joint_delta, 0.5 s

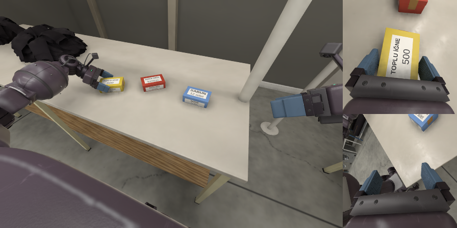R joints 44 42 -6 126 -89 88 12, 524 -133 1070, 6 78 -63, 80 -41 -43, 94. L joints 23 67 -1 70 -63 74 -80, 613 560 895, 39 -68 -62, -87 -50 0, 93. Torso joints 191. Camera 214 30 1296, 61 25 -75, 39 -92 0

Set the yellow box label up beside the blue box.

L499506502511502497511482
